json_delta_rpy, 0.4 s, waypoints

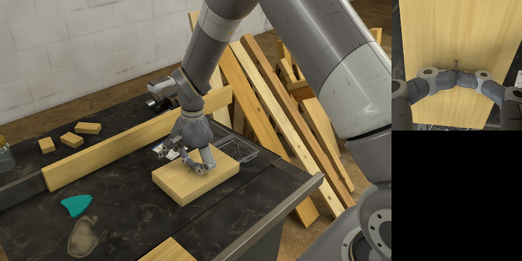R 605 -110 37, 0 0 -100, 100 6 0, 0, tips 0 -11 156, 30 107 170, 0 7 158, -30 108 169. Camera 33 389 676, 62 -55 -56, -67 -74 -1

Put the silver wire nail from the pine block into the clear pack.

{"arm": {"position": {"x": 0.1, "y": 0.1, "z": 7.5}, "rotation": {"roll": 0.0, "pitch": 0.1, "yaw": 0.0}, "thumb": {"thumb_x": 0.0, "thumb_y": 4.1, "thumb_z": -2.0}, "index": {"index_x": 0.0, "index_y": -9.1, "index_z": 5.4}, "middle": {"middle_x": 0.0, "middle_y": -7.7, "middle_z": -4.0}, "ring": {"ring_x": 0.0, "ring_y": -10.1, "ring_z": 5.4}}}
